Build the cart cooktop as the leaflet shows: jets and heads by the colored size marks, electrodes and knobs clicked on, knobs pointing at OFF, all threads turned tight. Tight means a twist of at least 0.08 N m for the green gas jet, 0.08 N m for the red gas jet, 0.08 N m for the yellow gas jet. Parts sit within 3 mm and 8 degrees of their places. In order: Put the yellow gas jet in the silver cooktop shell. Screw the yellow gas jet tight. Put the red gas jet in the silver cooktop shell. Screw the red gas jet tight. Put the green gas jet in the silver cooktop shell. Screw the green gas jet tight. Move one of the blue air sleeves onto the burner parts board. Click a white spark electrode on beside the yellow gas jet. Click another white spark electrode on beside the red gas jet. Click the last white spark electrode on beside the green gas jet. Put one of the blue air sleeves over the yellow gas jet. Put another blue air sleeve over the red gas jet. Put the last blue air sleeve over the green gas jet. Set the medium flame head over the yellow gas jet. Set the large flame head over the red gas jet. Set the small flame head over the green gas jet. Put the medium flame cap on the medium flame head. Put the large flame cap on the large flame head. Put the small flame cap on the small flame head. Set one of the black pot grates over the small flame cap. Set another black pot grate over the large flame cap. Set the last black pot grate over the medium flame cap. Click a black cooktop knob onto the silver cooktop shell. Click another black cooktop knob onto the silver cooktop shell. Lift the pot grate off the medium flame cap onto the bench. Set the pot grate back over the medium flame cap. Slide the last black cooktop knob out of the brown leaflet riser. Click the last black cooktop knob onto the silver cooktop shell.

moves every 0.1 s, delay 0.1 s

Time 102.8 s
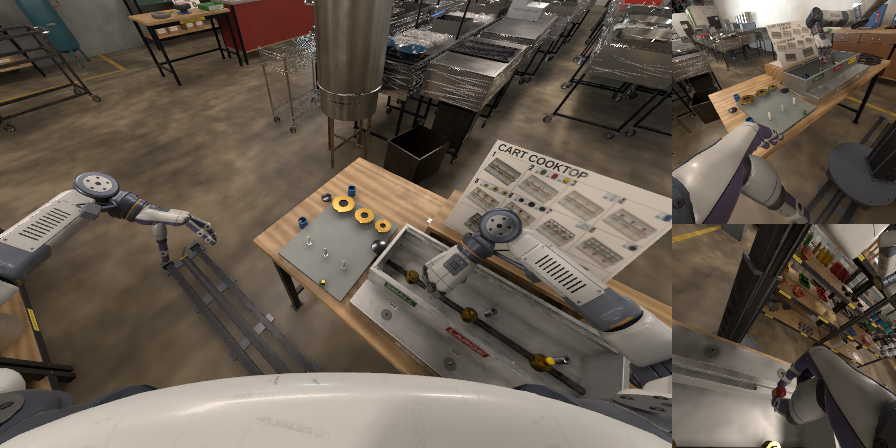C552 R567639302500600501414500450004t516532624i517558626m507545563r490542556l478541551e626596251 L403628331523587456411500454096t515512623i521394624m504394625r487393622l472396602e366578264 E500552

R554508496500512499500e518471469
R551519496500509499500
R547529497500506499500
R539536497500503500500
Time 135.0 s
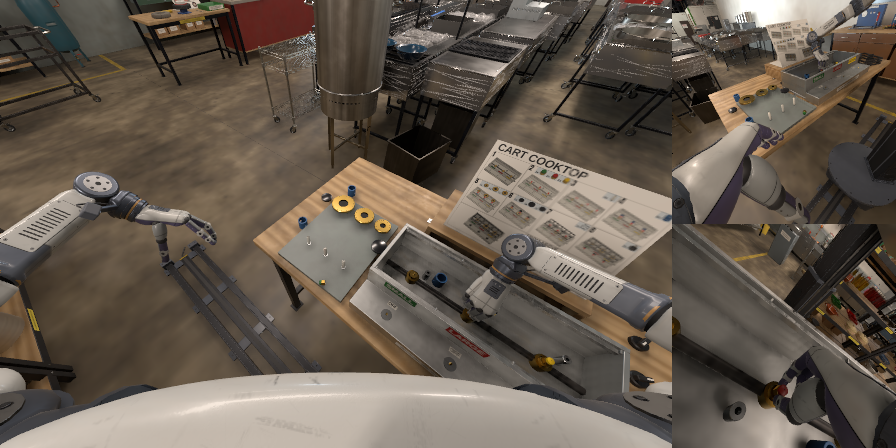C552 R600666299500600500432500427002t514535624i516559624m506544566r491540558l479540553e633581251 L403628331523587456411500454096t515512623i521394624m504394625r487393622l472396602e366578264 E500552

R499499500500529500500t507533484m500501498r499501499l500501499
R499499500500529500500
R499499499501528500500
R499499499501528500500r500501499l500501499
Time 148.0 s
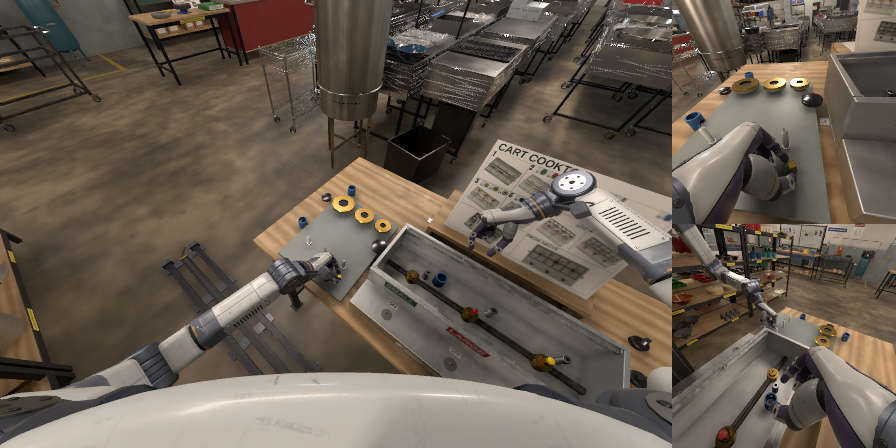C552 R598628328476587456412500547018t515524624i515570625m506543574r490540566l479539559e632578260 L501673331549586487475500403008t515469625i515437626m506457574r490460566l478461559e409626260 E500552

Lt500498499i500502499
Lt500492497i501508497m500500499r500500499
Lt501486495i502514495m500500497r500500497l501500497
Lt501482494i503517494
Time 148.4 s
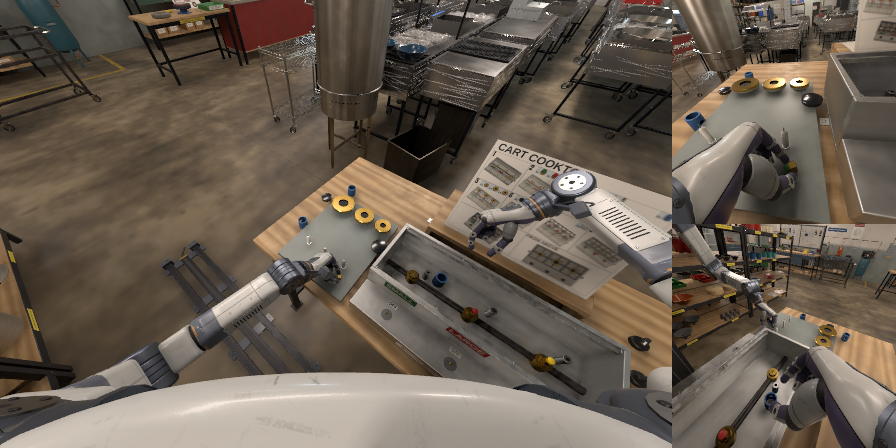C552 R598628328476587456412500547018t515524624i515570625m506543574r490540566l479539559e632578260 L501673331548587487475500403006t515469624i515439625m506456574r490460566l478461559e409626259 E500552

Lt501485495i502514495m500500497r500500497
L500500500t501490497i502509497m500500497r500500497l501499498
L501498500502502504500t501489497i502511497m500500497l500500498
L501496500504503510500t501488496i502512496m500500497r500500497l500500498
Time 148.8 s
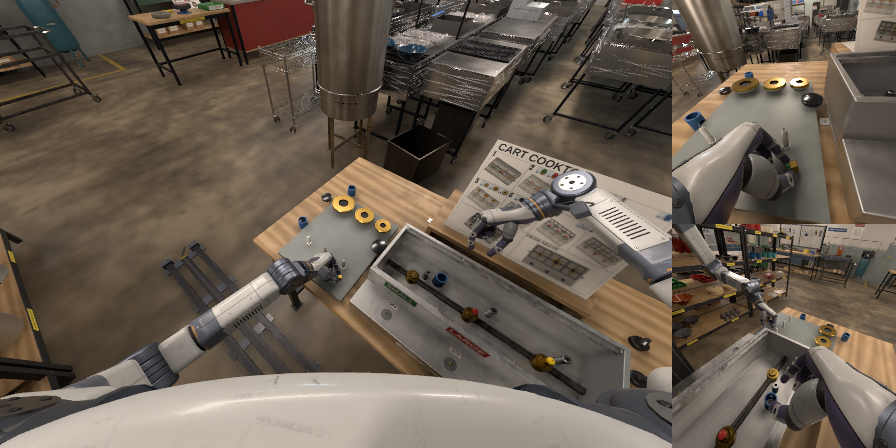C552 R598628328476587456412500547018t515524624i515570625m506543574r490540566l479539559e632578260 L501673331548587487475500403003t515466624i516441625m506456570r490460562l479460556e409626259 E500552

L503494500505504514500t501490497i501510497m500500497r500500497l500500498
L503493500505505516500t500494498i500506498m500500497l500499498
L504492500505506517500m500500497r500499498
L503493500506506518500m500500497l500499499
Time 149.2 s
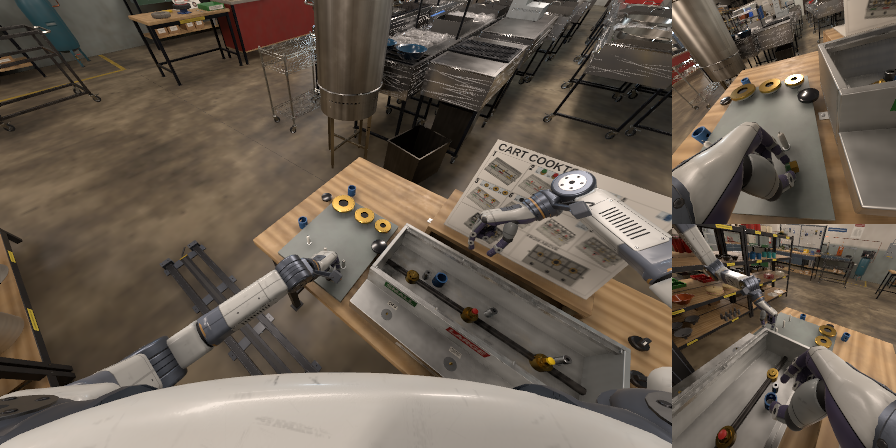C552 R598628328476587456412500547018t515524624i515570625m506543574r490540566l479539559e632578260 L501671331529595491468501405003t515467624i516441625m506456566r490460559l479460553e411626262 E500552

L503493499506506518500t501493498m500499498r500499499l500499499
L503494499506506517500e511497515
L503494499506505517500r500499499l500499499e511497515
L504496499507505517500
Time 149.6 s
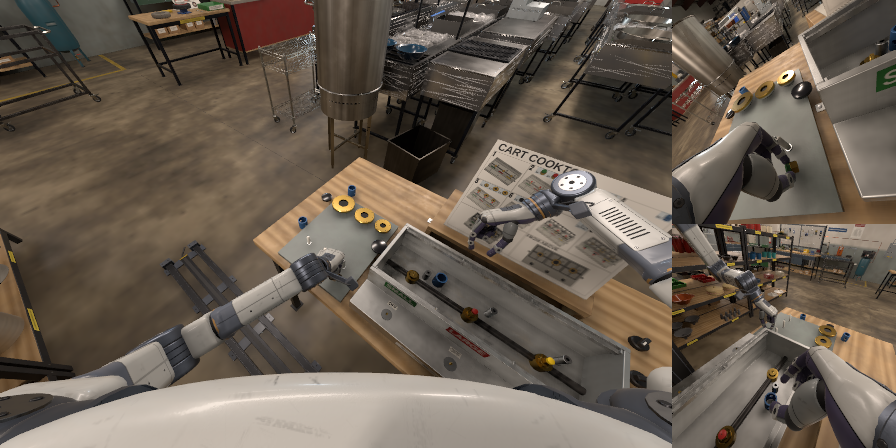C552 R598628328476587456412500547018t515524624i515570625m506543574r490540566l479539559e632578260 L501669331504600499460501408004t515467624i516441625m507455564r490459558l478459552e416626268 E500552

L504498498507506517500m500500499r499499499
L504499498508506516500r499499499
L504500497508505516500
L504499497508505516500
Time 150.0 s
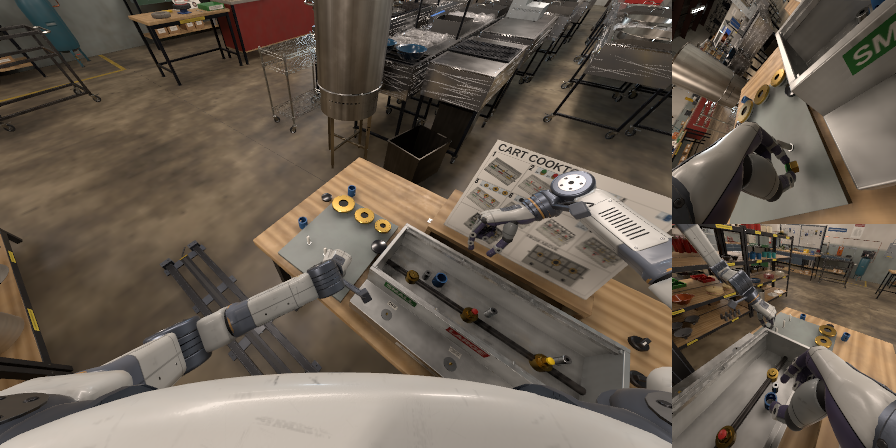C552 R598628328476587456412500547018t515524624i515570625m506543574r490540566l479539559e632578260 L502668331481598511453501412004t515467624i516441625m507455563r490458557l478458551e422626272 E500552

L504499498509505516500
L504500498509506516500
L503501498509506515500
L503501498510506515500
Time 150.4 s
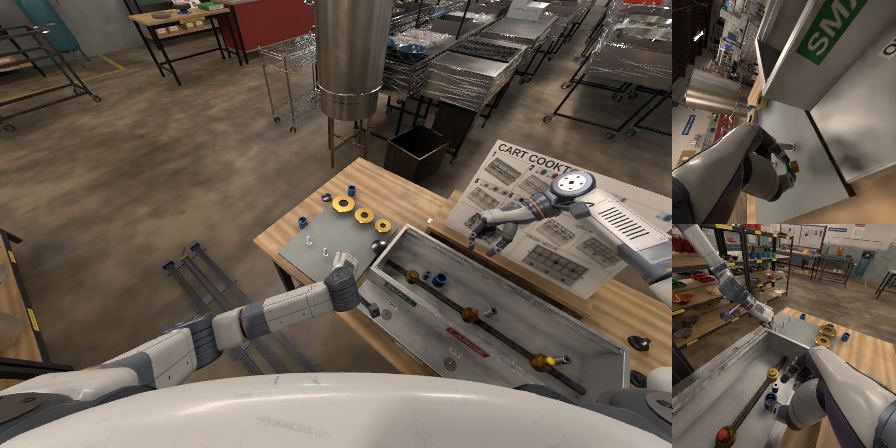C552 R598628328476587456412500547018t515524624i515570625m506543574r490540566l479539559e632578260 L503667330461589525446500416004t515467624i516441625m507455563r490458557l478458551e427626274 E500552

L503504497510505515500
L502507497510505515500e510500505
L502508498511506514500e509499505
L501508499511506514500
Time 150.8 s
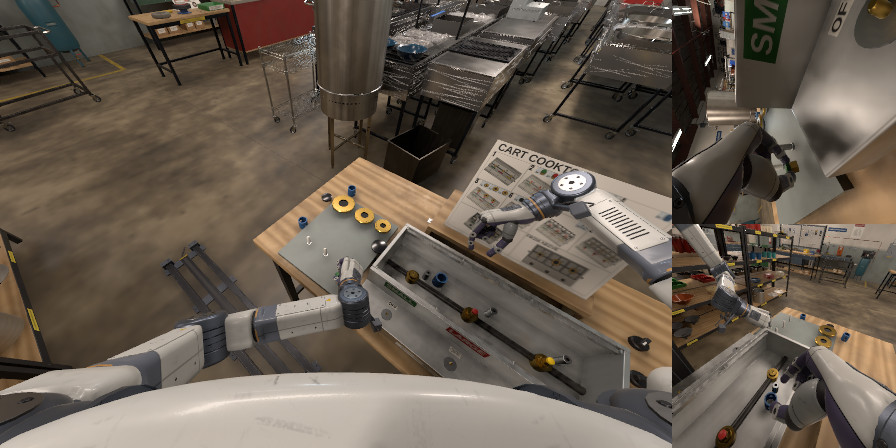C552 R598628328476587456412500547018t515524624i515570625m506543574r490540566l479539559e632578260 L503669330447574541440501420004t515467624i516441625m507455563r490458557l478458551e432626276 E500552

L501507498509505513500
L500506498508504511500
L501504499
hold
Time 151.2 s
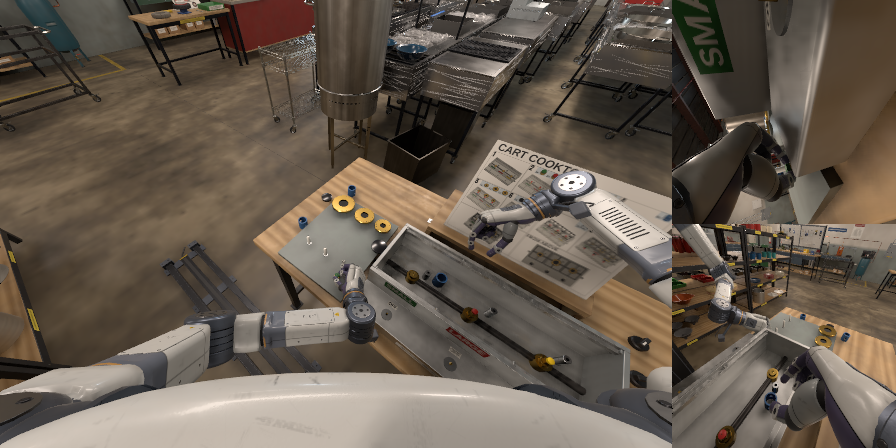C552 R598628328476587456412500547018t515524624i515570625m506543574r490540566l479539559e632578260 L503671330439558554434500425004t515467624i516441625m507455563r490458557l478458551e435626277 E500552

L500500500500500500500
hold
L500500500
L500503500
L500505500
L500506500
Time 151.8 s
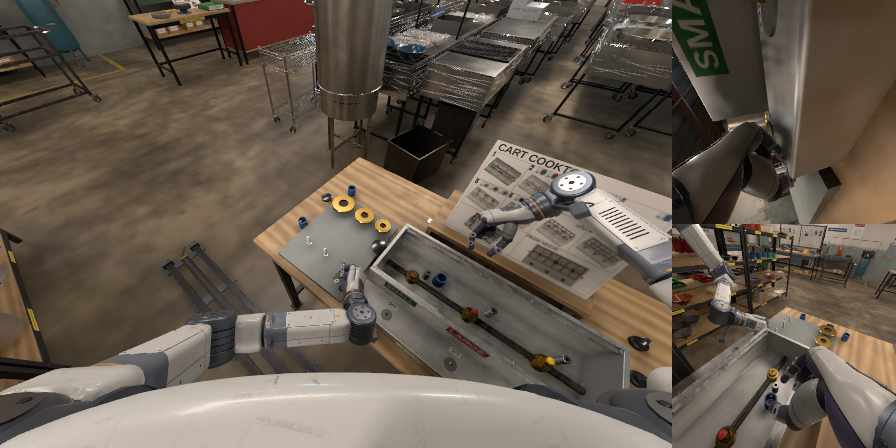C552 R598628328476587456412500547018t515524624i515570625m506543574r490540566l479539559e632578260 L503671330439557554434500425004t515467624i516441625m507455563r490458557l478458551e436627277 E500552

L500506500
L500500500t502493498r500499500
Lt503492498i501506498
L499499501t503494499i501505499m500500501
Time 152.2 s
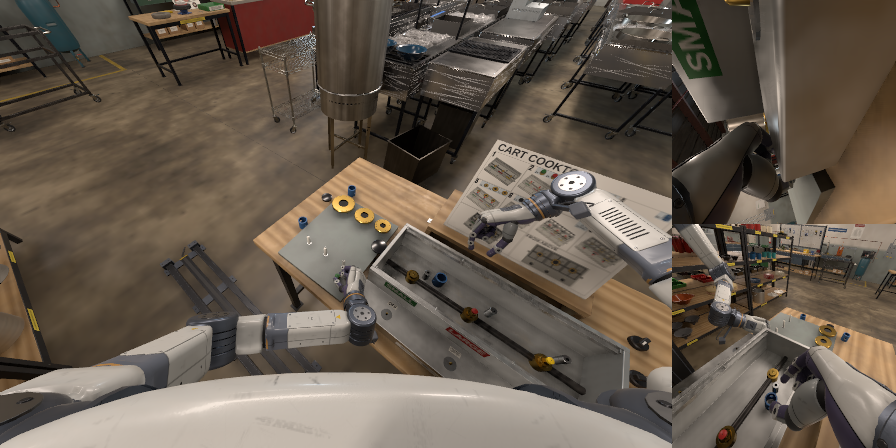C552 R598628328476587456412500547018t515524624i515570625m506543574r490540566l479539559e632578261 L503673330439557554434501425004t514467624i516441625m507455563r490458557l478458551e436627277 E500552

Lt502493498i501506498l501500501
Lt502492498i501507498l501500500
Lt501491498i501509497m500500499
Lt501494498i501506498m500500499
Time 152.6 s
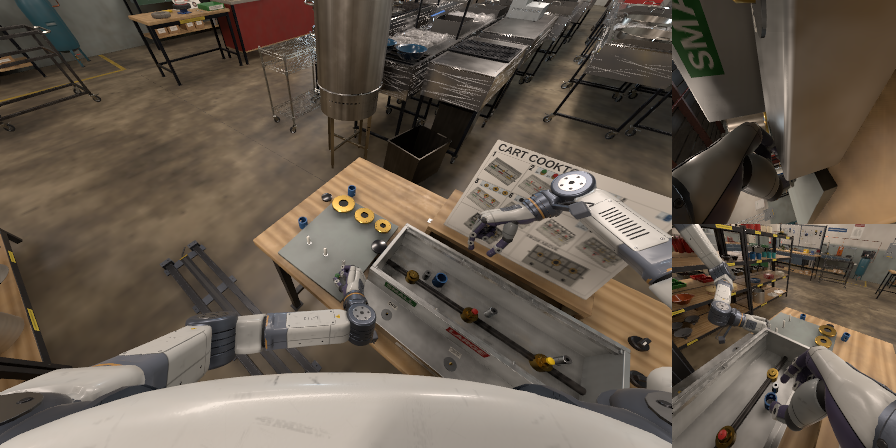C552 R598628328476587456412500547018t515524624i515570625m506543574r490540566l479539559e632578260 L503672330439558554434500425004t516467624i516440625m507455564r490457557l478458552e436627276 E500552

Lt500498500i500502500m500500499
L500499500t500502500i500498500m500500501
Lt500504500i500496500
Lt500506500i500494500l500500501
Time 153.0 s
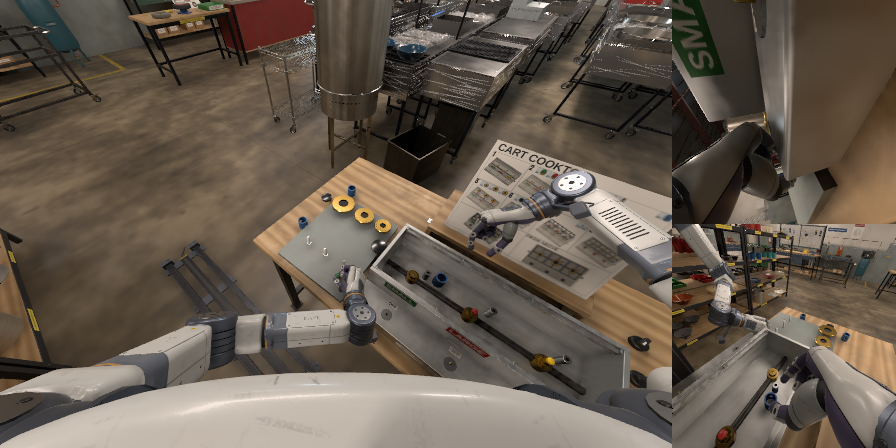C552 R598628328476587456412500547018t515524624i515570625m506543574r490540566l479539559e632578260 L503672330439558554434500425005t516467624i516439626m507455563r490457557l479458552e436627276 E500552

Lt500508500i500492500m500499503r500502503l500502503
Li499494500m500501506r500501503l501502505
Lm500501504r500502507l500502505
Lm500500504l500500503
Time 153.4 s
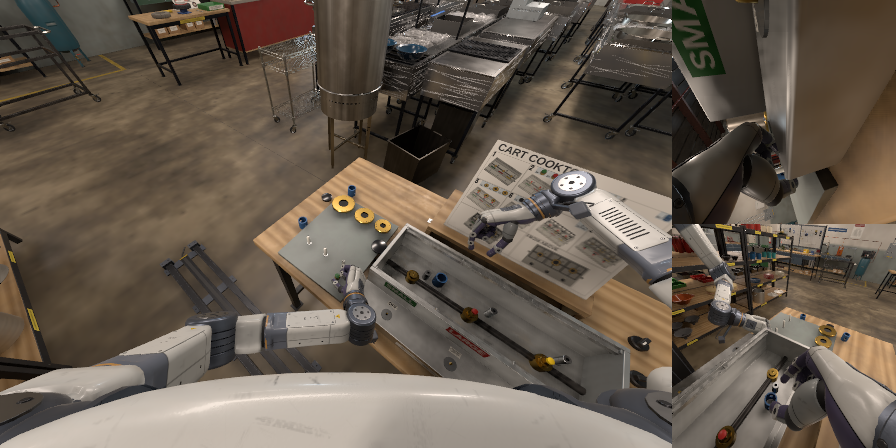C552 R598628328476587456412500547018t515524624i515570625m506543574r490540566l479539559e632578260 L503672330439558554434500425015t516474624i516433625m507455566r490458558l478459553e436627276 E500552

L499498500500499500500t499499500i500501500m500500502r500501505l500500503
L497489501499497499500r500500502
L492480503497495497500m499500502r500500502
L476478509496495494500m499500502l501500501
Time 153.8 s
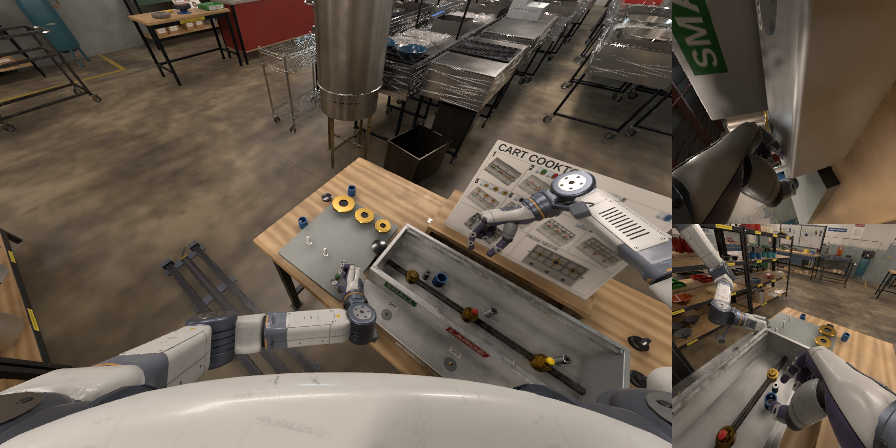C552 R598628328476587456412500547018t515524624i515570625m506543574r490540566l479539559e632578260 L503670330438558553435500424017t515475624i515431625m507456570r490460565l478460558e436627276 E500552

L460482513495497493500
L449484516494498492500m500500502e447486502
L446483516494498491500e445481501
L446483516494498491500m500500502e445478498
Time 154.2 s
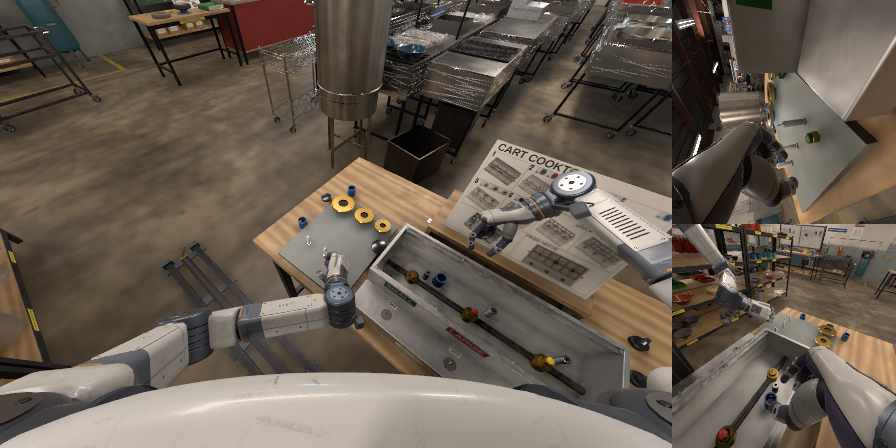C552 R598628328476587456412500547018t515524624i515570625m506543574r490540566l479539559e632578260 L489663334441567545439500420016t515475624i515431625m506456572r490460566l479461559e421623277 E500552

L446483515494498491500e447475494
L446483512493498491500e448472491
L447483509494497492500e451471488
L455486505496494493500e463476488
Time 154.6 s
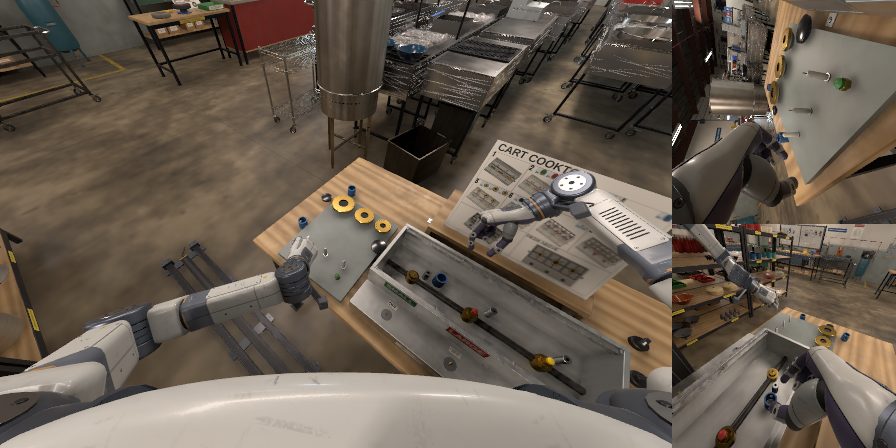C552 R598628328476587456412500548018t515524624i515570625m506543574r490540566l479539559e632578260 L467656341450578537442501419016t515475624i515431625m506456574r490460566l479461559e398613275 E500552

L463489502497491493500
L471491501499486494500
L476493500500482495500
L478494499500480495500
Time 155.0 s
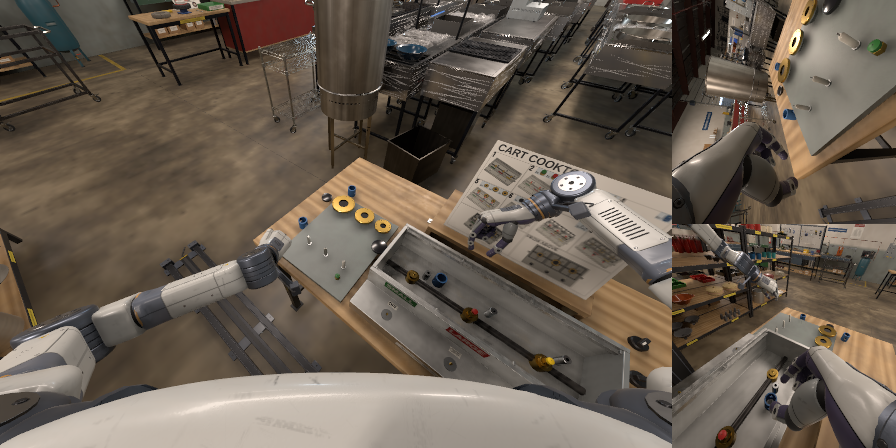C552 R598628328476587456412500547018t515524624i515570625m506543574r490540566l479539559e632578260 L451651342454585527452502412016t515475624i515431625m506456574r490460566l479461559e387606271 E500552

L477493499501480495500
L476493498501480496500
L476493497501480496500
L477493496500481495500
